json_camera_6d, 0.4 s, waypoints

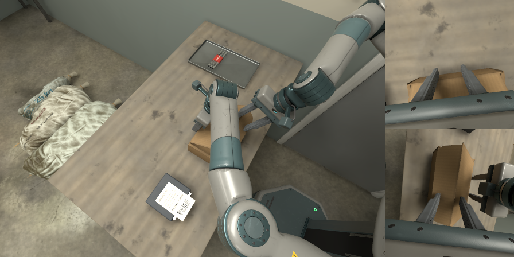R 176 -23 668, -47 30 83, -75 -63 -19, 52. L 29 -25 766, -22 29 93, 54 -75 37, 60. Base. Camera 1607, 2 -43 -90
{"right": {"position": [0.176, -0.023, 0.668], "rotation": [-0.470, 0.713, -0.521, -0.749, -0.634, -0.192], "gripper": 0.052}, "left": {"position": [0.029, -0.025, 0.766], "rotation": [-0.809, -0.587, -0.011, 0.543, -0.755, 0.368], "gripper": 0.060}, "base": [0.000, 0.000, 0.000]}

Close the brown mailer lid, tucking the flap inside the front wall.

{"right": {"position": [0.166, -0.013, 0.706], "rotation": [-0.458, 0.722, -0.518, -0.700, -0.652, -0.291], "gripper": 0.052}, "left": {"position": [0.031, -0.022, 0.769], "rotation": [-0.811, -0.586, -0.004, 0.543, -0.755, 0.368], "gripper": 0.060}, "base": [0.000, 0.000, 0.000]}
